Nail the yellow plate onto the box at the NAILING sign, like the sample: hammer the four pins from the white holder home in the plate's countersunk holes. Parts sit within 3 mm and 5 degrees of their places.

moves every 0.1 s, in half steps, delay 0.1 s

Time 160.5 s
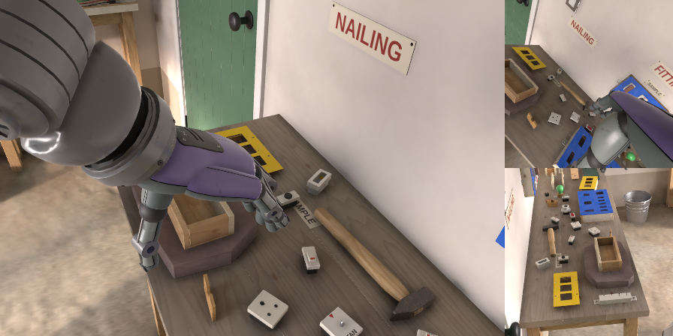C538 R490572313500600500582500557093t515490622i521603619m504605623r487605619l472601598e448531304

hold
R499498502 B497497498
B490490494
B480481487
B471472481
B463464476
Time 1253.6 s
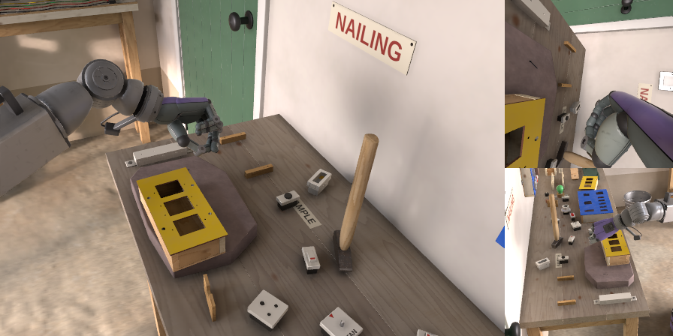C538 R485614403565564459554500584000t517541603i521551602m505543613r492529571l483529565e425584380

hold
hold
hold
hold
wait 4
Re501498498
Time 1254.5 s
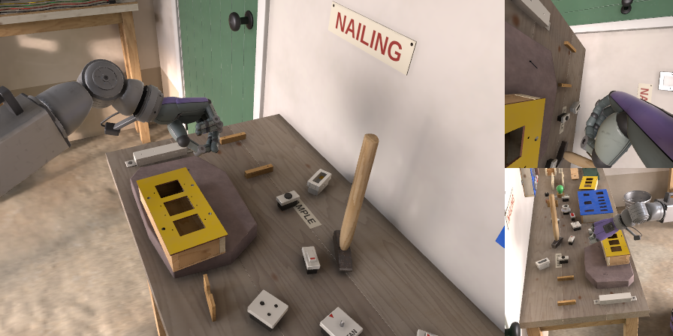C538 R485614403565564459554500584000t517541603i521551602m505543613r492529571l483529565e425584380

hold
R499500497e500498500
hold
Re500496500
Re500498500
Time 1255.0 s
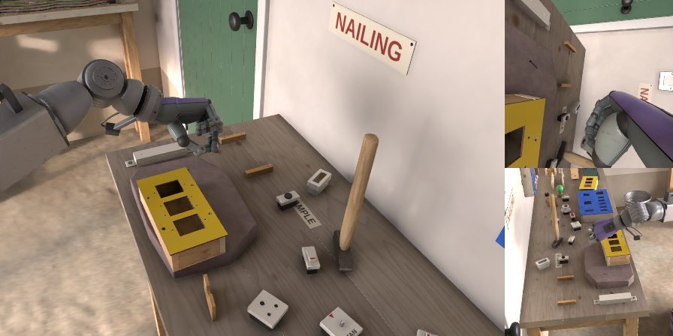C538 R485614403565564459554500584000t517541603i521551602m505543613r492529571l483529565e425584380

Re500494500
Re503498499
Re500494500
Re500494500
Re500494500
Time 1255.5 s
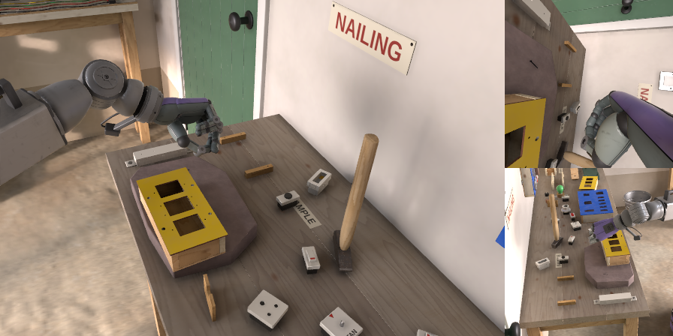C538 R485614403565564459554500584000t517541603i521551602m505543613r492529571l483529565e424583379

Re500494500
Re500494500
Re500492500
Re500494500
Re500492500
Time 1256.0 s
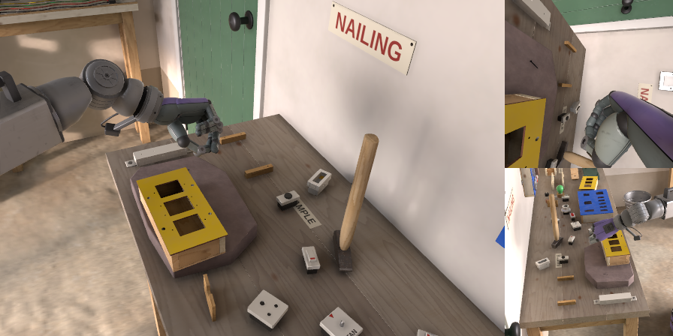C538 R485614403565564459554500584000t517541603i521551602m505543613r492529571l483529565e424581379

Re500494500
Re500492500
Re500492500
Re500492500
Re500492500
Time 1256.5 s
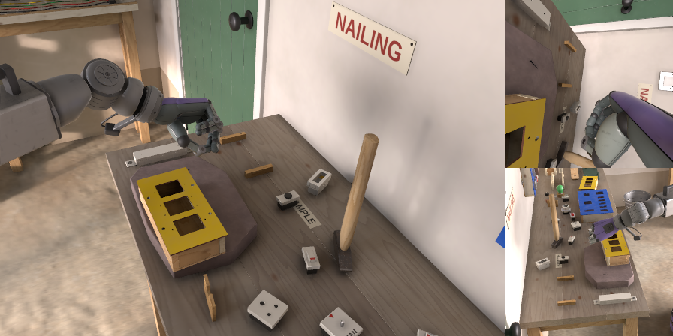C538 R485614403565564459554500584000t517541603i521551602m505543613r492529571l483529565e424579379

R499498497e500492500
Re502490501
Re500494500
Re502494501
Re499496502
